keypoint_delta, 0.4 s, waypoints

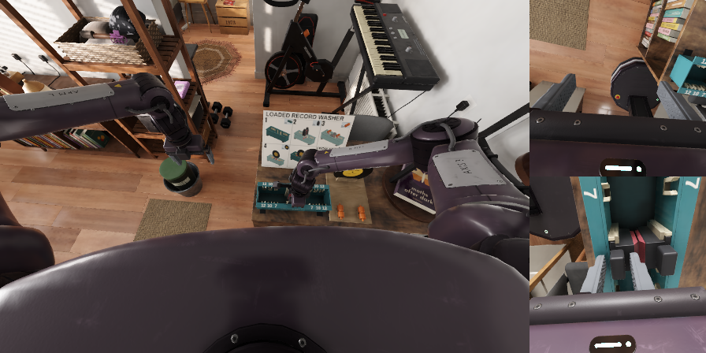R 131 745 258, 0 100 0, 4 0 100, 32. L -254 556 345, 0 100 0, 100 0 5, 110. Base. Camera 1608, 0 89 45, 100 0 0

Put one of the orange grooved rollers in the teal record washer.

R500493500 L500500500 B500500500
